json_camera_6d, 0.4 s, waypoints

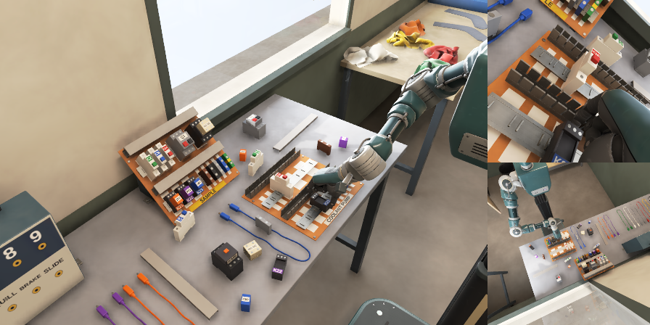R 238 116 1161, 2 76 65, -77 -40 50, 32, tips 14 17 124, 13 83 124, 6 45 63, -10 43 56, -22 42 51. Base. Camera 883, -3 -76 -65
{"arm": {"position": [0.238, 0.116, 1.161], "rotation": [-0.636, 0.509, -0.580, -0.772, -0.398, 0.497], "gripper": 0.032, "thumb": [0.014, 0.017, 0.124], "index": [0.013, 0.083, 0.124], "middle": [0.006, 0.045, 0.063], "ring": [-0.010, 0.043, 0.056], "little": [-0.022, 0.042, 0.051]}, "base": [0.000, 0.000, 0.000]}

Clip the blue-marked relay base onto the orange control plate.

{"arm": {"position": [0.241, 0.124, 1.169], "rotation": [-0.637, 0.511, -0.577, -0.770, -0.397, 0.499], "gripper": 0.017, "thumb": [0.020, 0.062, 0.107], "index": [0.021, 0.035, 0.109], "middle": [0.006, 0.045, 0.063], "ring": [-0.010, 0.043, 0.055], "little": [-0.021, 0.041, 0.051]}, "base": [0.000, 0.000, 0.000]}
